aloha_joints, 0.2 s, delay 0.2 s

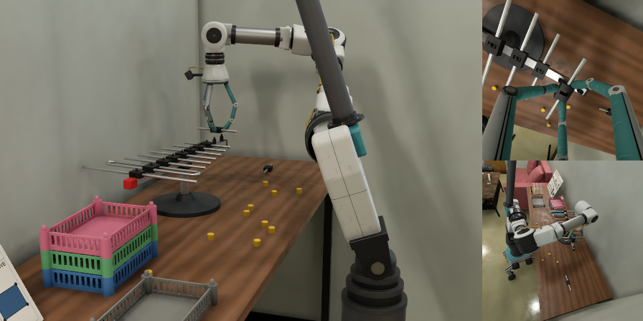R joints 24 122 3 97 -58 94 -64, 476 -449 200, -1 -1 -100, -31 -95 1, 28, tips 0 -14 198, 21 11 199, -20 11 199. Torso joints 127. Base. Camera 140 1525 597, 13 -96 -24, -99 -13 0
[0.421, 2.121, 0.053, 1.700, -1.016, 1.647, -1.117, 0.16, 0.000, -0.014, 0.198, 0.021, 0.011, 0.199, -0.020, 0.011, 0.199, 0.127, 0.000, 0.000, 0.000]

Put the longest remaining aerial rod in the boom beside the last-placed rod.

[0.387, 2.120, 0.071, 1.705, -1.017, 1.616, -1.117, 0.07, 0.000, 0.001, 0.193, -0.008, -0.002, 0.188, 0.010, -0.002, 0.188, 0.127, 0.000, 0.000, 0.000]
